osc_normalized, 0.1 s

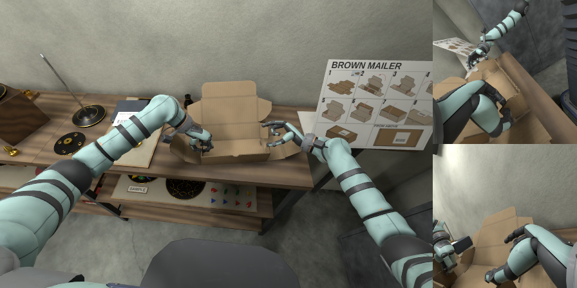R 518 -120 85, -14 95 -29, 97 19 16, 43, tips 13 2 105, 12 77 105, 5 37 62. L 458 95 37, -19 -4 -98, -19 98 0, 0, tips 14 -31 90, 16 -42 91, 6 -37 53. Base. Head 6 50. Camera 101 8 578, 59 7 -81, 10 -99 -1

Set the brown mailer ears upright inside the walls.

[0.000, 0.000, 0.000, 0.000, 0.000, 0.000, -0.06, 0.000, 0.000, 0.000, 0.000, 0.000, 0.000, 0.000, 0.000, 0.000, 0.005, 0.002, -0.006, -0.004, 0.012, -0.004, 1.00, 0.000, 0.000, 0.000, 0.000, 0.000, 0.000, 0.000, 0.000, 0.000, 0.000, 0.000, 0.000, 0.000, 0.000]
